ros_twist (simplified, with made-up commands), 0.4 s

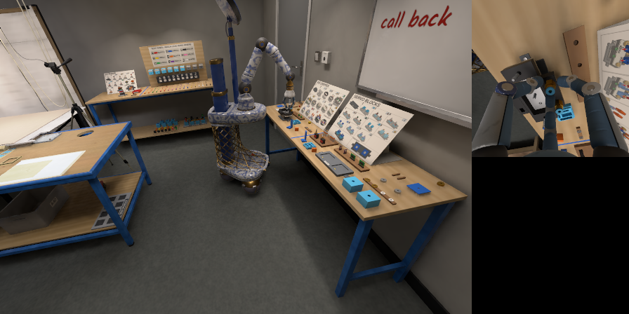R 421 65 803, 0 1 -100, 90 -43 0, 27, tips 0 -22 147, 19 10 147, -19 11 146. Base. Camera 429 -1674 1392, -25 81 -53, 97 24 -9

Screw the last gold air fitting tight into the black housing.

twist: {linear: {x: 0.002, y: 0.000, z: -0.001}, angular: {x: -0.01, y: -0.03, z: 2.06}}
gripper: {position: 0.027}
thumb: {thumb_x: 0.000, thumb_y: 0.000, thumb_z: 0.000}
index: {index_x: 0.000, index_y: 0.000, index_z: 0.000}
middle: {middle_x: 0.000, middle_y: 0.000, middle_z: 0.000}
cmd_vel: {linear: {x: 0.000, y: 0.000}, angular: {z: 0.000}}
